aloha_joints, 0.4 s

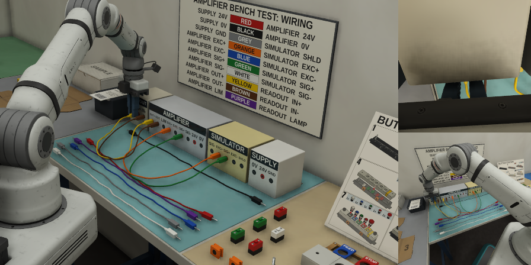R joints -8 58 63 1 60 36, 745 101 58, -2 1 -100, -47 -88 0, 11. Torso joints 539. Base. Camera -719 -658 700, 86 31 -40, 35 -94 4
[-0.142, 1.015, 1.094, 0.011, 1.050, 0.624, 0.10, 0.539, 0.000, 0.000, 0.000]

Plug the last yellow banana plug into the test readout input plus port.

[-0.134, 1.031, 1.062, 0.004, 1.054, 0.620, 0.00, 0.539, 0.000, 0.000, 0.000]
